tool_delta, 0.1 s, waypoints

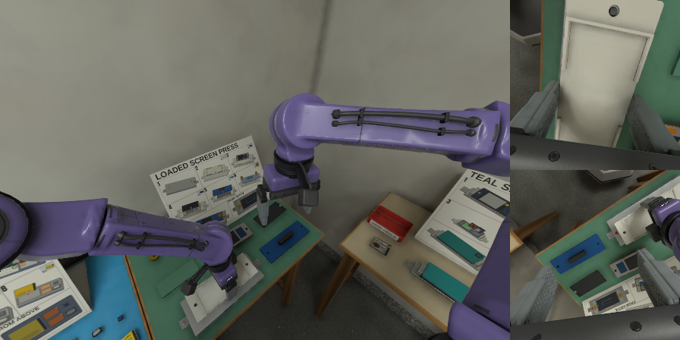R 67 341 287, 0 100 0, -95 0 -30, 94. L -93 610 251, -1 100 0, -64 0 77, 79. Base. Camera 670, 0 62 79, 100 0 0

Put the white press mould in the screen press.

R500500500 L500500507500500500490 B500500500
